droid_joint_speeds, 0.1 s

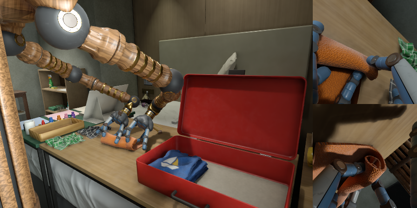R joints 12 66 -105 60 119 -93 -125, 521 28 41, -77 12 -63, -62 10 78, 10, tips 0 -11 176, 126 0 173, 0 19 178, -116 0 177. L joints 33 69 -114 76 106 -103 38, 494 210 41, -77 11 -63, -62 9 78, 11, tips 0 19 179, 116 0 177, 1 -12 175, -116 0 177. Torso joints 397. Base. Camera -184 -768 502, 75 63 -23, 64 -77 -4

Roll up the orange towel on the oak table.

[-0.03, -0.02, 0.00, -0.07, 0.00, -0.01, -0.04, 1.00, 0.000, 0.000, 0.000, 0.000, 0.000, 0.000, 0.000, 0.000, 0.000, 0.000, 0.000, 0.000, -0.02, -0.04, 0.02, -0.06, -0.02, -0.04, -0.02, 1.00, 0.000, 0.000, 0.000, 0.000, 0.000, 0.000, 0.000, 0.000, 0.000, 0.000, 0.000, 0.000, 0.003, 0.000, 0.000, 0.00]
